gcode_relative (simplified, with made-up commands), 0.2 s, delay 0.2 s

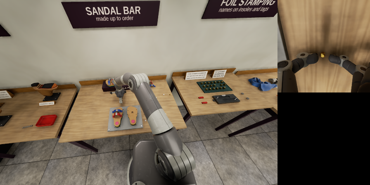R 657 344 829, 0 0 -100, 100 9 0, 24, tips 0 -25 158, 30 125 157, 0 22 160, -30 125 156. Base. Camera 18 156 1701, 65 -1 -76, -1 -100 0

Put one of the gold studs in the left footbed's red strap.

G91 G1 X0.0 Y0.0 Z0.0 A0.0 B0.0 C0.0 S13.3
M100 (thumb) 0.0 2.9 0.0
M100 (middle) 0.0 -2.7 -0.1
